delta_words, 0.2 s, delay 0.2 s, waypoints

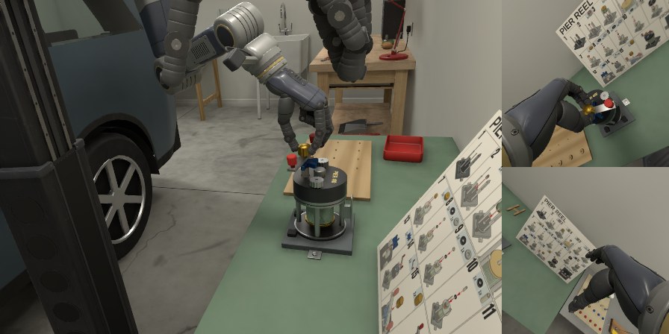R 1 40 256, 0 100 0, 100 0 -8, 96, tips 15 -12 123, 21 106 124, 4 106 125, -13 107 122, -28 104 102. L 77 251 626, 0 100 0, -94 0 34, 17, tips 15 -30 124, 24 -62 125, 6 -62 125, -10 -42 56, -22 -42 51. Base. Camera 1288, -3 42 91, 100 8 0

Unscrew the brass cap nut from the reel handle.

R away 1 tipaway 0 L down 1 near 1 ccw 5 close 14t502489497i499507498m500505498r500500500l500500500
